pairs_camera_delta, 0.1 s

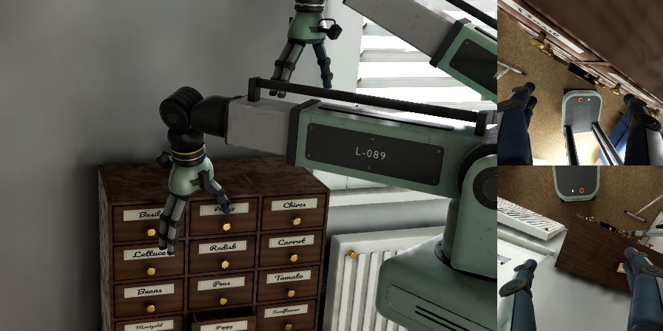R 111 -161 1318, -5 95 31, -73 18 -66, 126, tips 0 -75 146, 12 74 147, -12 74 147. L -95 112 1216, 6 84 54, 69 -42 58, 126, tips 0 75 145, 12 -74 147, -12 -74 147. Camera 1471, 5 -95 -31

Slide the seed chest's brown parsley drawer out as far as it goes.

R: position x=+0 y=+0 z=+0 | L: position x=-1 y=+2 z=+2
